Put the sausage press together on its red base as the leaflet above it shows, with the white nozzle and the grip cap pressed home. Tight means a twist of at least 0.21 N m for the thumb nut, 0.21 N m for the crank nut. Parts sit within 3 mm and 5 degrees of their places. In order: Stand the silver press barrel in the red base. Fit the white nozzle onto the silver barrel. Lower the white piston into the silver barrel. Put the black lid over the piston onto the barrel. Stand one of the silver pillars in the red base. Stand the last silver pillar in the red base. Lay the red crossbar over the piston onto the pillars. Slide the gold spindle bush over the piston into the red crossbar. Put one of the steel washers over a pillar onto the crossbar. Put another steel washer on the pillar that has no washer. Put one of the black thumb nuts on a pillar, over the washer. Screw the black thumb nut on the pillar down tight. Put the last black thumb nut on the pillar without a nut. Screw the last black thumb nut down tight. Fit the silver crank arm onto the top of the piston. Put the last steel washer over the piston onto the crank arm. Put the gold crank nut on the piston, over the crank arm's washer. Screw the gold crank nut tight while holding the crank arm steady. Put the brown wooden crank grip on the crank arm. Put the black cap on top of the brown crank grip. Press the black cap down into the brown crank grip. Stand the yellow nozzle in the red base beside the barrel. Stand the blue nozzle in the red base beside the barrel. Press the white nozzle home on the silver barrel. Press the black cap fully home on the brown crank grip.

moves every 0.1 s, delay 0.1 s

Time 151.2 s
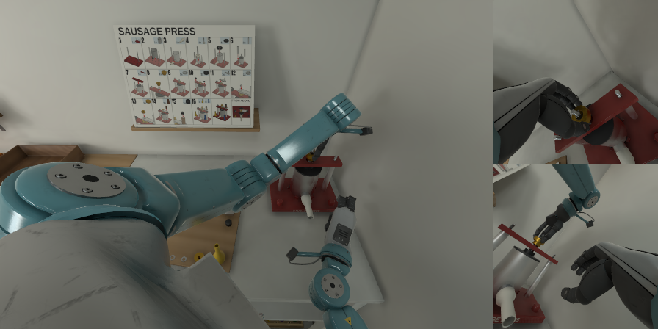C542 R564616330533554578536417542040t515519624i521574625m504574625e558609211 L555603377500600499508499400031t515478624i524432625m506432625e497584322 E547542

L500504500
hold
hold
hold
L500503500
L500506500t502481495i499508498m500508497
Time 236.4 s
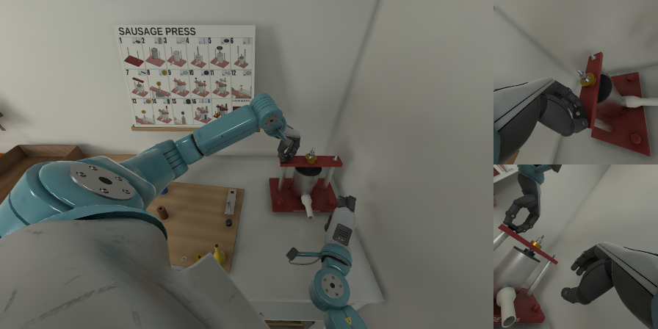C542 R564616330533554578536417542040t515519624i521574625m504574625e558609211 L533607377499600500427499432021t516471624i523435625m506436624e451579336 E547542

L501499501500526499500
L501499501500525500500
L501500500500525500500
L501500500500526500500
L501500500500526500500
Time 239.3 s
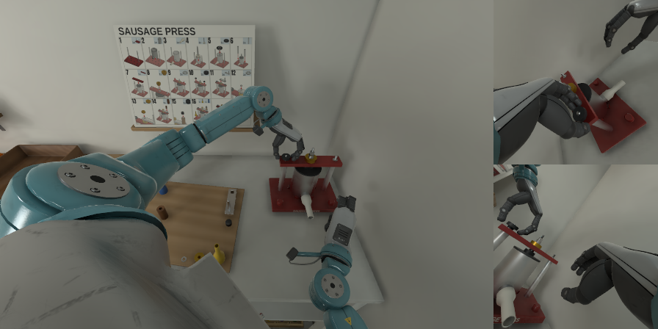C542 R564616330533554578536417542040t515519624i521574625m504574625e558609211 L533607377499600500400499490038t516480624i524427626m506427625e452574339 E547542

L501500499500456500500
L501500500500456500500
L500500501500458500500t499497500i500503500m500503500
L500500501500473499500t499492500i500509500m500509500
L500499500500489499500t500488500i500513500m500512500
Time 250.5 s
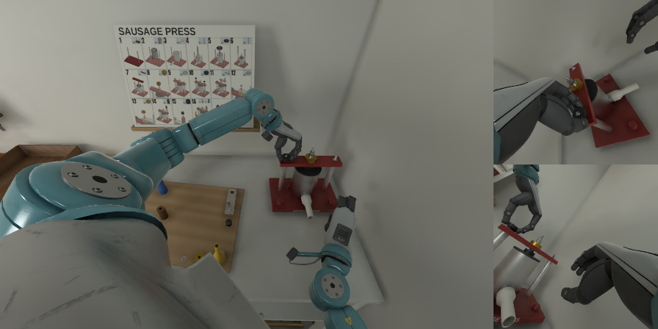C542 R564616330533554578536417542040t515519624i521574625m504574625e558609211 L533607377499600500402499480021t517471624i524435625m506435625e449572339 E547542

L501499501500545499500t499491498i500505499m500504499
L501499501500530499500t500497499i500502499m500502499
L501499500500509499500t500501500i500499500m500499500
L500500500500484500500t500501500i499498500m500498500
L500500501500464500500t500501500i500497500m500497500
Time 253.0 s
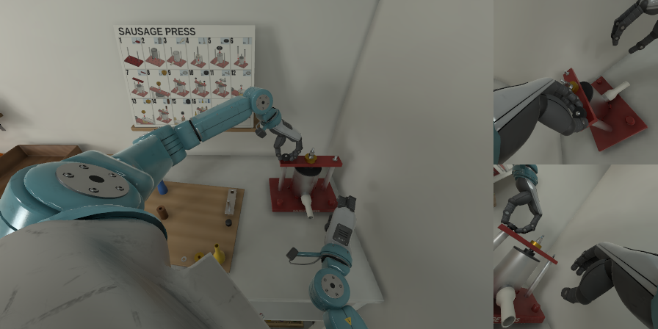C542 R564616330533554578536417542040t515519624i521574625m504574625e558609211 L533607377499600500400499497021t517471624i524435625m506434625e450571340 E547542

L501499501500529499500
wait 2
L501499500
Lt497491498i499504499m500503499
L501499500500501500500t499497500i500501500m500501500
L501499500500499500500t500501500i500499500m500499500
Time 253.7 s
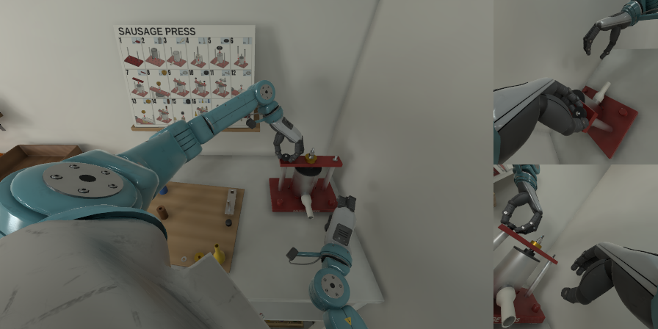C542 R564616330533554578536417542040t515519624i521574625m504574625e558609211 L533607377500600500405500531022t517471624i524435625m506435624e459569342 E547542

L501500501500483500500t500501500i500499500m500498500
L500500501500466500500t500501500i500498500m500498500
L499500500500458500500t499501499i500497500m500497500
L499500499500456500500t499506499i500494500m500494500
L500500499500455499500t499506500i500494500m500495500
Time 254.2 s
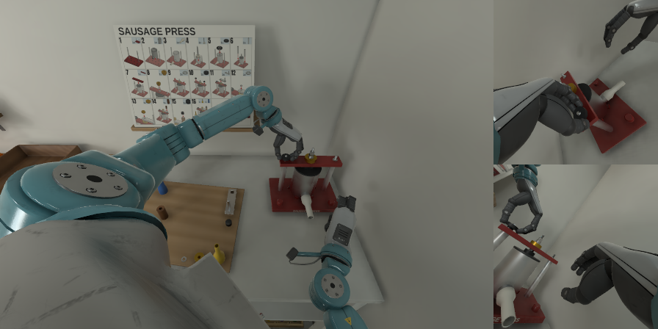C542 R564616330533554578536417542040t515519624i521574625m504574625e558609211 L533607377499600500400499491027t517474625i524432625m506432625e451571340 E547542

L501500500500455499500t498505500i500496500
L501501500500456500500
L500500500500458500500
L500500500500473499500
hold
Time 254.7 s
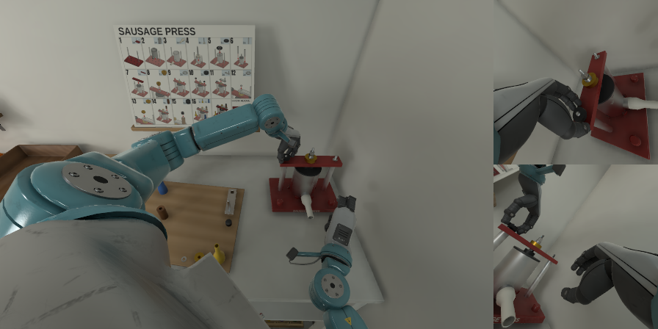C542 R564616330533554578536417542040t515519624i521574625m504574625e558609211 L533607377499600500437500422038t516480624i524427625m506427625e449574338 E547542

L499500501500498500500
hold
hold
Lt500497500i500502500m500502500
Lt500492500i500508500m500507500
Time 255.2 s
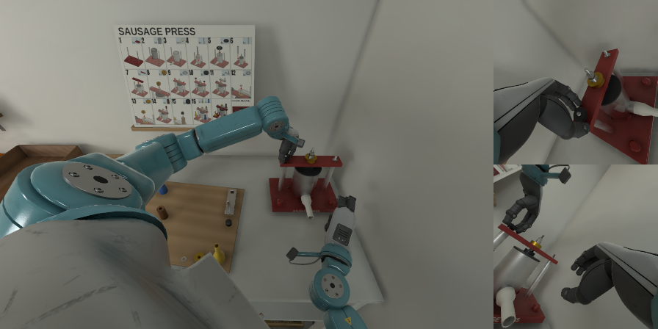C542 R564616330533554578536417542040t515519624i521574625m504574625e558609211 L533607377500600500445500417038t515480624i524427625m506427625e450575338 E547542

Lt500488500i500511500m500511500
L500500500500501501500t500489500i500512500m500511500
L500500500500510500500t500499500i499500500m500499500
L501501500500519500500t501490496i499503498m500501498
L500501500500524500500t502479492i498508496m499506496
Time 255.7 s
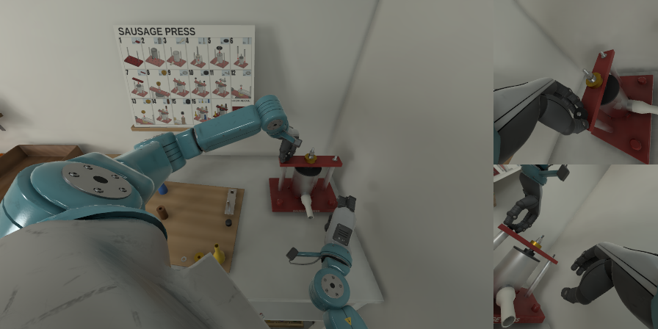C542 R564616330533554578536417542040t515519624i521574625m504574625e558609211 L533607377500600500437500422024t516474625i524434626m506435625e450574338 E547542

L500500500500525500500t502474490i498513495m499510495
L500500500500526500500t500476491
L501499500500526500500t499475491i498514496m500511496
L501499500500525500500t498476491
L501499500500525499500t497476491
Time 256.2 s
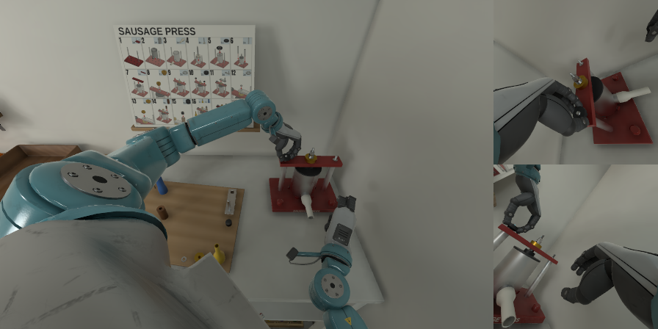C542 R564616330533554578536417542040t515519624i521574625m504574625e558609211 L533607377499600500409500459020t519471624i523435625m505436624e446571339 E547542

L501499500500526500500t496475491
L500499500500526500500
L500499500500526500500
L500500500500526500500t493475491m501509497
L500500499500526500500
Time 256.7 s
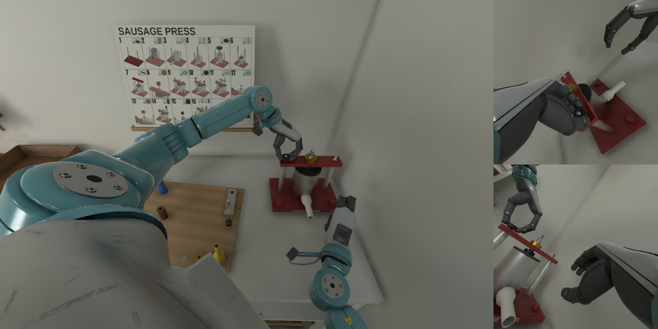C542 R564616330533554578536417542040t515519624i521574625m504574625e558609211 L533607377500600500400500503019t522470624i523435625m505437624e451570340 E547542

L500499499500525500500
L501499500500516500500t490476491
hold
hold
L501500501501501500500
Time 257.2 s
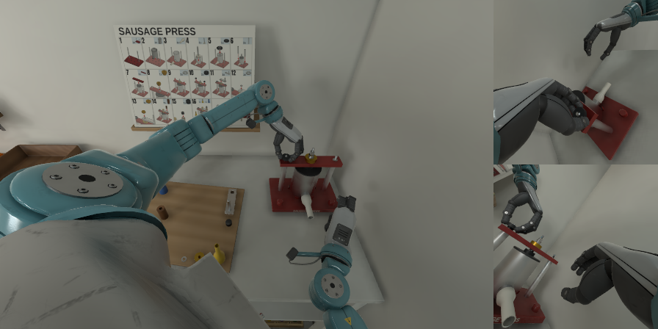C542 R564616330533554578536417542040t515519624i521574625m504574625e558609211 L533607377500600499405501531019t519470624i523436625m506436625e459569342 E547542

Lt492476490i499511496m500511495
hold
Lt495482494i499508498m500508497
Lt498493498i499502499m500503499
Lt501500500i499499500m500499500
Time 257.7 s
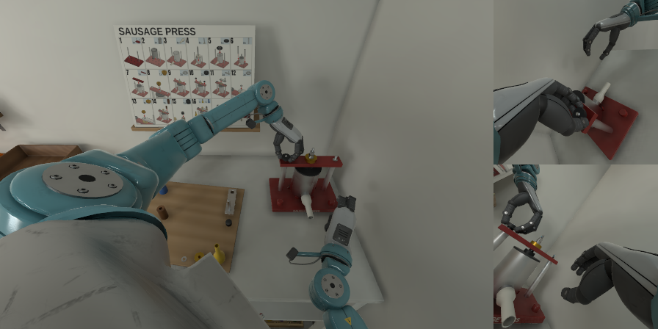C542 R564616330533554578536417542040t515519624i521574625m504574625e558609211 L533607377500600500405500531020t518471624i524437625m506436624e459569342 E547542

Lt500501500i500498500m500499500
L500500501t500501500i500498500m500498500
Lt499501500i500497500m500497500
Lt498505500i500494500m500494500
Lt497508500i500494501m500494501
L500500500t496507500
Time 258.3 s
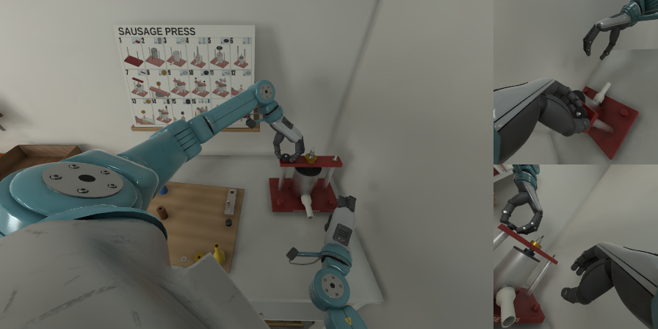C542 R564616330533554578536417542040t515519624i521574625m504574625e558609211 L533607377500600500405500531027t519474624i524432625m506432625e459569342 E547542

Lt497503500i500497500m500497500
L500500500500497500500
L500500500500482501500m500499500
L499501500500465501500
L499500500500457500500
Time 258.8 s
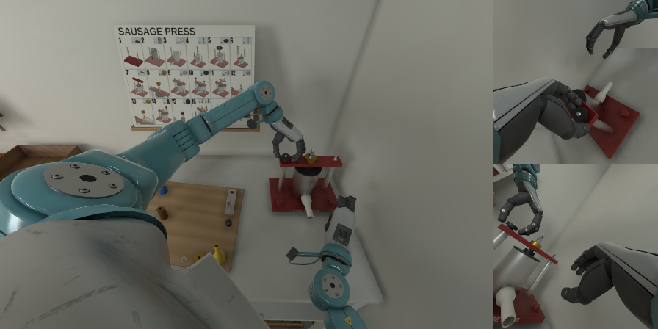C542 R564616330533554578536417542040t515519624i521574625m504574625e558609211 L533607377500600500402500521038t515480624i524427625m506427625e456569341 E547542

L500500500500456499500
L501500499500456500500
L501500499500456500500
L500500500500456499500
L500500501500459499500t500497500i500502500m500503500
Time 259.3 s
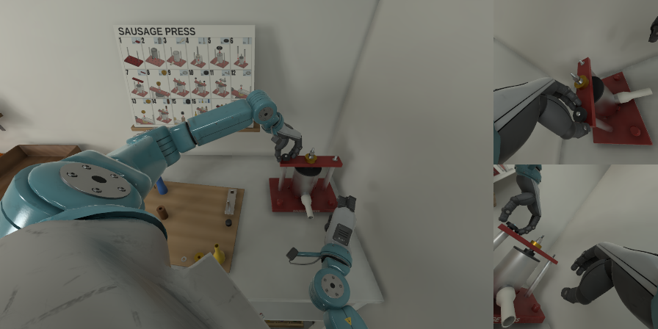C542 R564616330533554578536417542040t515519624i521574625m504574625e558609211 L533607377499600500417499445039t515480624i524427625m506427625e447571339 E547542

L500500501500473500500t500491500i500507500m500509500
L500500500500489500500t500488500i500511500m500512500
L500500500t500489500i500511500m500512500
L500500500500501500500t500501500i500507500m500506500
L500500500500510500500t500494498i500502499m500503498
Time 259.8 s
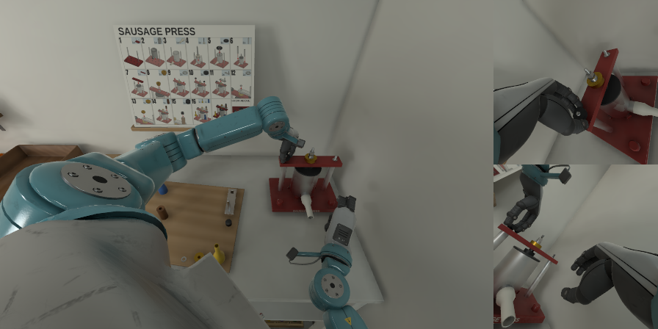C542 R564616330533554578536417542040t515519624i521574625m504574625e558609211 L533607377500600500445500416023t515473625i524435626m506436626e450574338 E547542

L500501500500520500500t501483494i499506497m499507495
L500500499500525500500t502472490i498510496m499511494
L500499499500526500500t502471489i498513495m499512494
L501499500500526500500i498515496m500512495
L501499500500525499500t498474490i498515495
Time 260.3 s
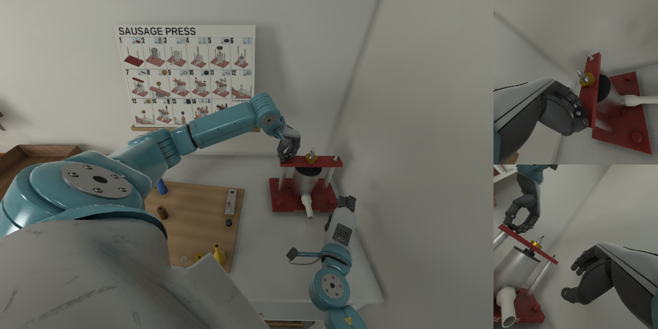C542 R564616330533554578536417542040t515519624i521574625m504574625e558609211 L533607377499600500421500439020t518471624i524434625m505438625e447572339 E547542

L501499499500525499500
L501499499499526500500t496474490
L501499499499526500500
L501499498500526500500
L501499498500526500500t494474490
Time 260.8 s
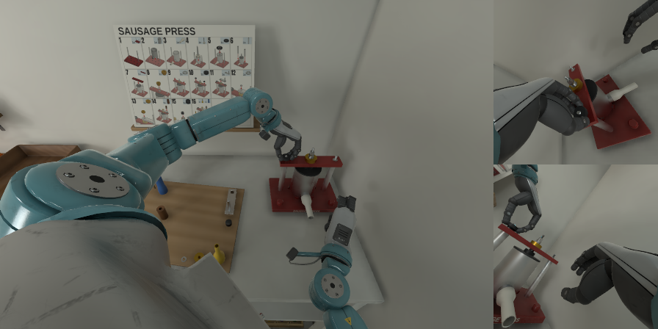C542 R564616330533554578536417542040t515519624i521574625m504574625e558609211 L533607378500600499402500480019t520471624i524435625m505438625e448570340 E547542

L501499498500527500500
L501499498500527500500
L500499497500525500500t492474490m501510496
L500499497500516500500
L500499497500507501500t490474490
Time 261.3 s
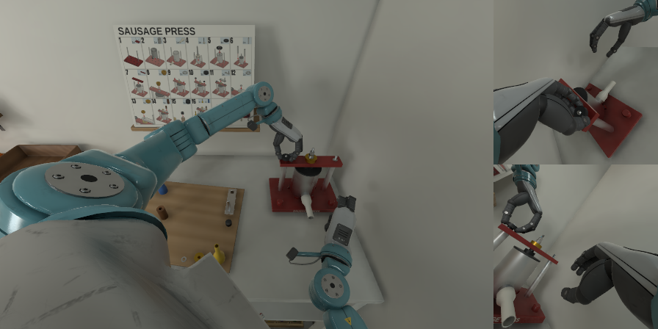C542 R564616330533554578536417542040t515519624i521574625m504574625e558609211 L533607378501600500403501525018t522470624i524435625m505439624e457568341 E547542

hold
Lt488474490
Lt495481494i498511497m500507497
Lt496493498i499504499m500502499
Lt500501500i500499500m500499500
Li500499500m501498500
Lt499502500i500498500m501498500
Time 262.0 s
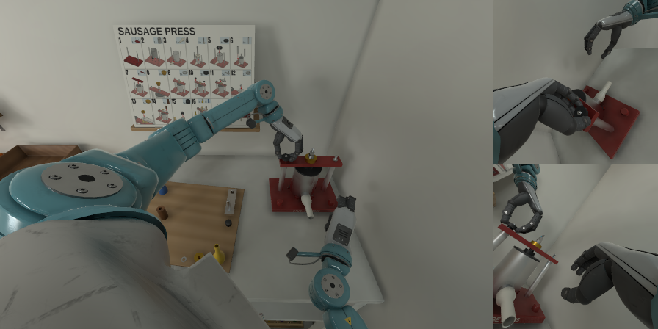C542 R564616330533554578536417542040t515519624i521574625m504574625e558609211 L533607378500600500405500530021t523472624i524433625m504438625e459568342 E547542

Lt499502500i500497500m500498500
Lt498505500i500494500m500493500
Lt496508500i500492500m500488500
Lt495507500i500495500m501489500
Lt495504500m501495500
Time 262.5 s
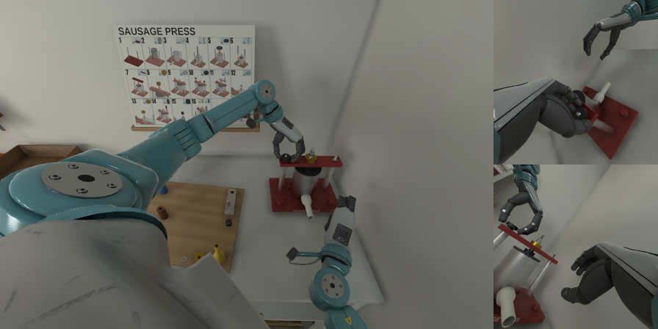C542 R564616330533554578536417542040t515519624i521574625m504574625e558609211 L533607377500600500405500531037t520479624i524426625m505428625e459568342 E547542

hold
hold
Lt499500500
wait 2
L500500500500482500500t500497500i500501500m500501500
L500500500500464500500t500492499i500504499m500503499
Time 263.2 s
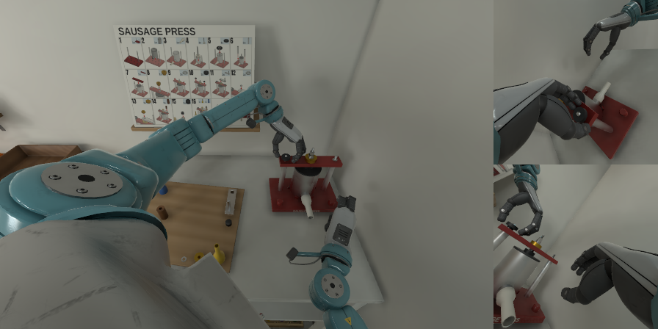C542 R564616330533554578536417542040t515519624i521574625m504574625e558609211 L533607377500600500404500528041t516481624i524425625m506425625e459568342 E547542

L499500500500457500500t500497500i500502500m500501500
L500500500500456500500t499501500i500500501
L501500500500456500500i500499501
L501500499500456499500
L500500500500455499500
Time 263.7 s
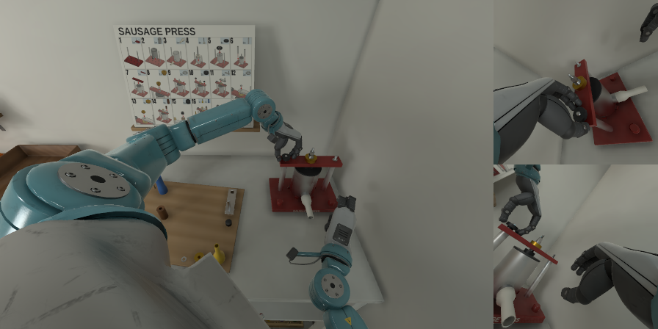C542 R564616330533554578536417542040t515519624i521574625m504574625e558609211 L533607377499600500412499452037t515479624i524427626m506427625e447570340 E547542

L500500500500458499500t500498500i500505499m500502500
L500499501500473500500t500492500i500510499m500508500
L500500501500489500500t500489500i500513500m500512500
Lt500489500i500511500m500512500
L500500500500501500500t501500500i499500500m501500500
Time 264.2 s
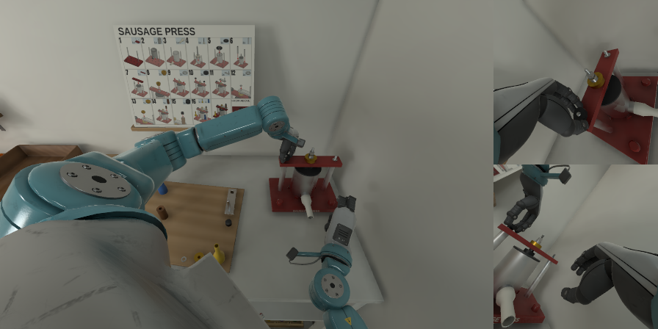C542 R564616330533554578536417542040t515519624i521574625m504574625e558609211 L533607377500600500445500416023t515474625i524435626m506435625e450573339 E547542

L500501500500511501500t501491497i498504497m500501498
L500501500500520500500t502480493i498509496m500506496
L500500500500525500500t502473490i498514495m499511495
L500499500500526500500
L501499500500526500500t499474491i498516495m500511496
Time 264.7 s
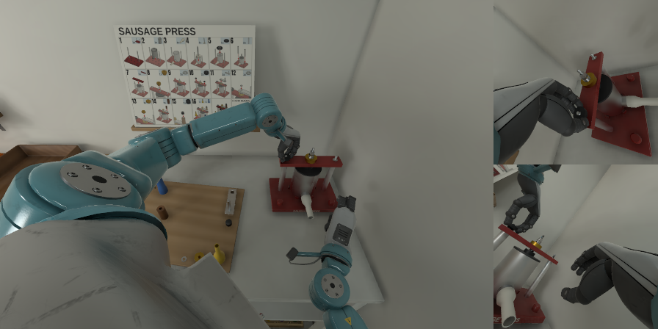C542 R564616330533554578536417542040t515519624i521574625m504574625e558609211 L533607377499600500424499435020t518471624i524435625m505437624e447572339 E547542

L501499500500526499500t497475491
L501499499500526499500
L500499500500526500500t494475491
L500500499500526500500
L500500499500526500500t490475490
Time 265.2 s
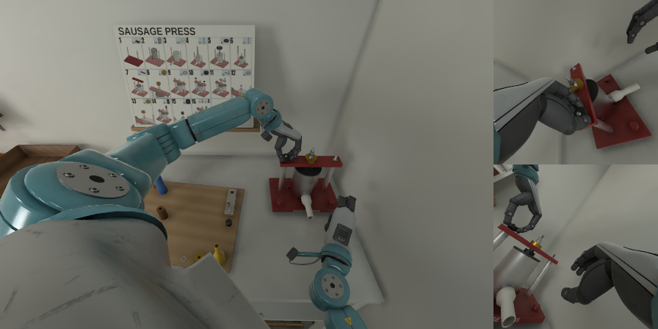C542 R564616330533554578536417542040t515519624i521574625m504574625e558609211 L533607377500600500403500476018t524470624i524436625m506438624e447569340 E547542

L500500499500527500500
L499500500500526500500t486476491m500508497
L499499501500517500500
Lt483477491i497512496m501509496
hold
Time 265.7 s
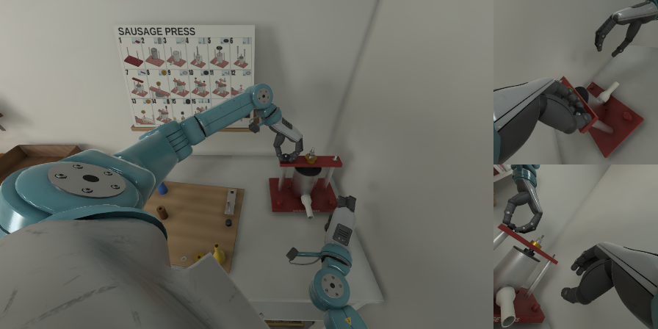C542 R564616330533554578536417542040t515519624i521574625m504574625e558609211 L533607377501600499401501513015t526468623i525438625m504438624e454569341 E547542

Lt481478491
Lt489483494i499510497m501507497
Lt495494499i500503499m501503499
Lt500501500i500499500m500499500
Lt499501500
Lt498502500i499499500m500497500
Lt498503500i500498500m500497500
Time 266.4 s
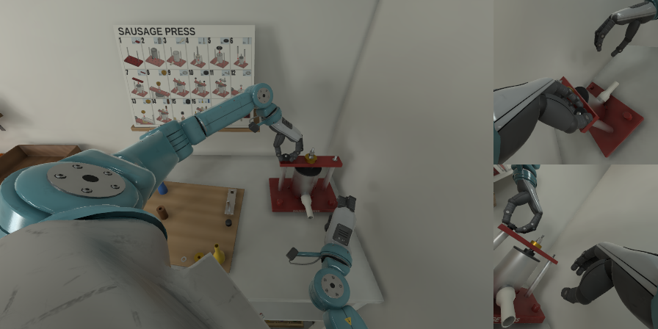C542 R564616330533554578536417542040t515519624i521574625m504574625e558609211 L533607377500600500401500514019t529469623i524435625m504437624e454569341 E547542

Lt496507500i500495499m500494500
Lt491512501i500490500m501489501
Lt489511501m502491501
Lt491506501i500495501
Li500499500m501499500
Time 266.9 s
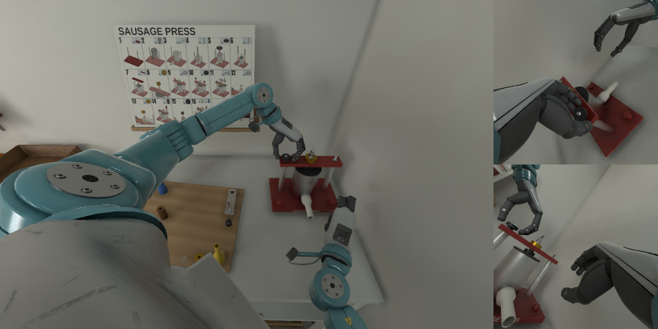C542 R564616330533554578536417542040t515519624i521574625m504574625e558609211 L533607377500600500401500514041t519481624i524425625m505425625e454569341 E547542

hold
hold
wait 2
Lt499500500e502504498
Le506511496
Le509516494
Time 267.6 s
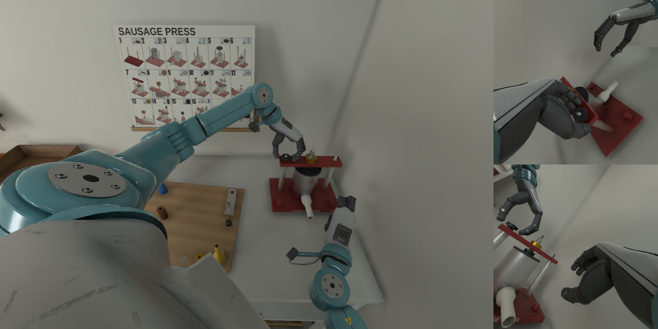C542 R564616330533554578536417542040t515519624i521574625m504574625e558609211 L533607377500600500401500514042t515482625i524425625m506425625e455569341 E547542

Le511517493
Le512515492
Le511513493
hold
hold
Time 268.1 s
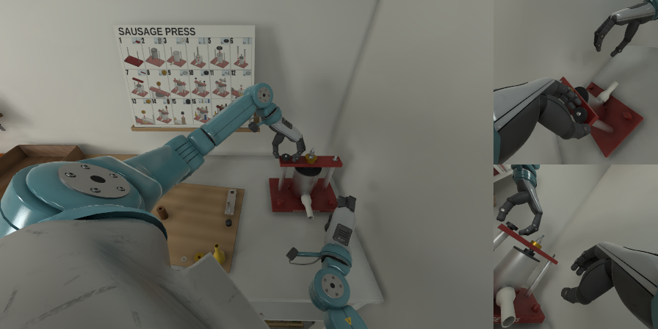C542 R564616330533554578536417542040t515519624i521574625m504574625e558609211 L533607377500600499401500514042t515482625i524425625m506425625e460577338 E547542

hold
L500493500
L500486500
L498483499500499500500
L493485496500497500500
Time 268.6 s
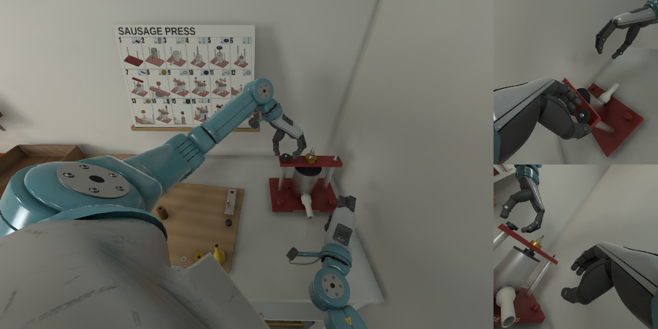C542 R564616330533554578536417542040t515519624i521574625m504574625e558609211 L533603377500600500401500514042t515482625i524425625m506425625e461576338 E547542

L481491490500494500500
L469498484500491500500
L459505480500489500500
L454510477500487500500e443509479
L453514476499486501500
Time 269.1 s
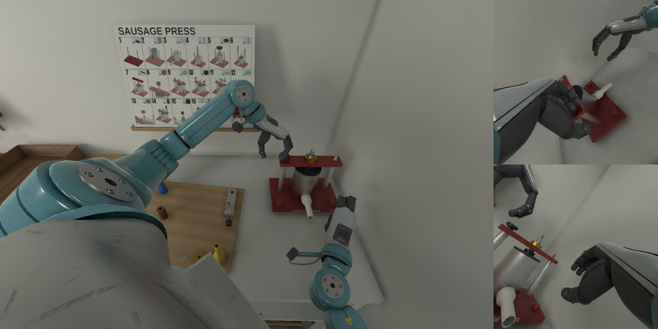C542 R564616330533554578536417542040t515519624i521574625m504574625e558609211 L519601370500600500400500499042t515482625i524425625m506425625e444578335 E547542

L454515476499487501500
L454517476499487500500e452506463
L454519477499487500500e460514455
L453520478499486501500
L453520478500486501500
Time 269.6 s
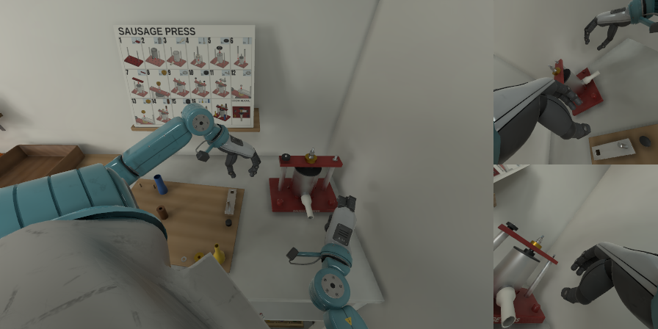C542 R564616330533554578536417542040t515519624i521574625m504574625e558609211 L494610357501600500403501474042t515482625i524425625m506425625e417583316 E547542

L453520478500486501500
L453520478499486501500
L453520478499486501500
L453520479499487501500
L454520478500487501500
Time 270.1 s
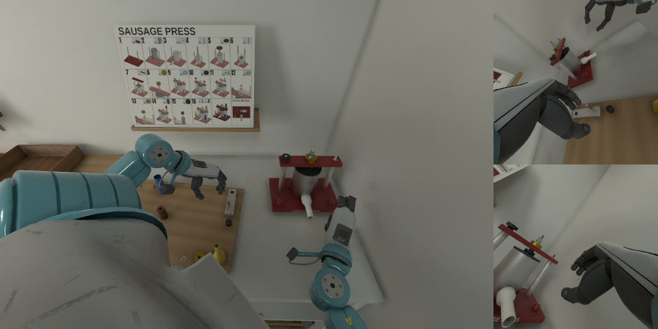C542 R564616330533554578536417542040t515519624i521574625m504574625e558609211 L470620345501600500413501450042t515482625i524425625m506425625e406590284 E547542

L454519478500486501500
L454519478500486501500
L454519478500486500500e508494446
L454519478500486500500
L454519478499487501500
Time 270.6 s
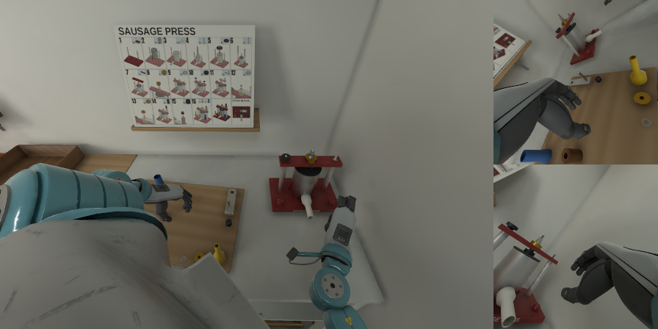C542 R564616330533554578536417542040t515519624i521574625m504574625e558609211 L445630333501600500429501429042t515482625i524425625m506425625e406588253 E547542

L454519479499487501500
L454519479500486500500
L456518479500486500500
L460516480500488501500e503485479
L469512485500491501500e498484487
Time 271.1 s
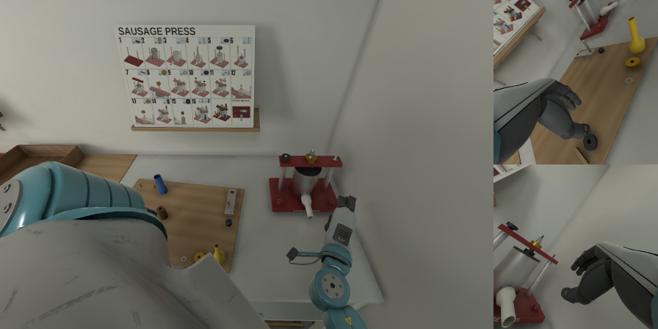C542 R564616330533554578536417542040t515519624i521574625m504574625e558609211 L421639322500600500449500414042t515482625i524425625m506425625e411582233 E547542

L480508491500494500500e496487493
L491504496e497493497
Le498497499
hold
hold
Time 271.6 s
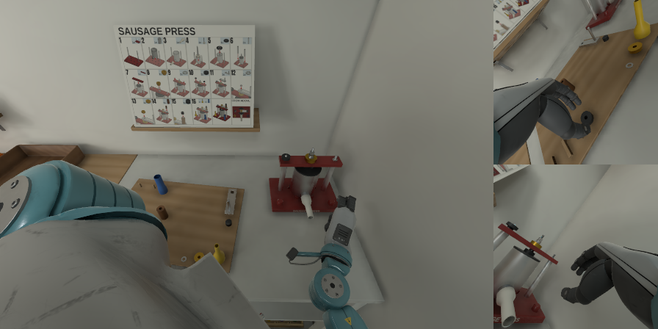C542 R564616330533554578536417542040t515519624i521574625m504574625e558609211 L413642318500600500455500411042t515482625i524425625m506425625e410577230 E547542

L500508501
L500515502t500496500i500503500m500503500
L500518502t500491500i500508500m500508500
L500516501t500487500i500512500m500512500
L500510501t500488500i500512500m500512500
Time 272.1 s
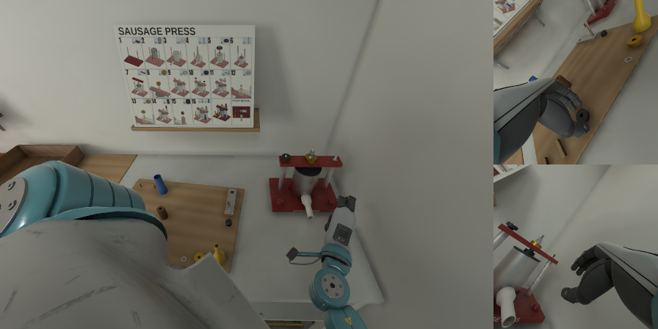C542 R564616330533554578536417542040t515519624i521574625m504574625e558609211 L413648319500600500455500411032t515477625i524430625m506430625e411579231 E547542

Lt500498500i500501500m500501500
Lt501492497i499502498m500501498
Lt502484495i498505498m500504497
Lt502481493i498509497m500508496
Lt502483494m500508497
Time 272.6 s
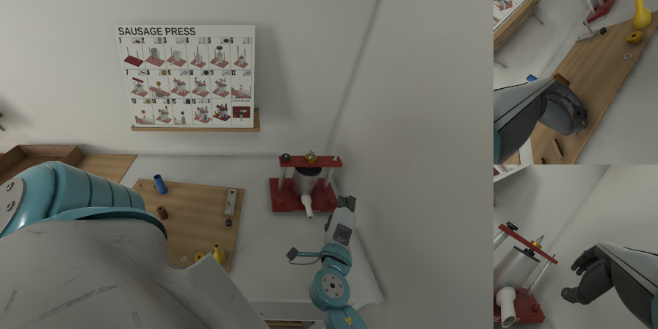C542 R564616330533554578536417542040t515519624i521574625m504574625e558609211 L413650319500600500455500411022t515470624i524433625m506434625e411581232 E547542

L500496499t502483495i499511497m500509497
L500491500
L500488500t501483495
L500488500
L500493500
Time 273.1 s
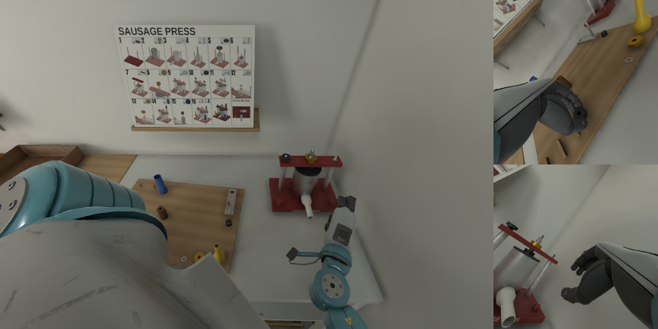C542 R564616330533554578536417542040t515519624i521574625m504574625e558609211 L413646319500600500455500411021t515471624i524434625m506435625e411579231 E547542

L500498500
hold
hold
L507498503
L515495507
L527491513
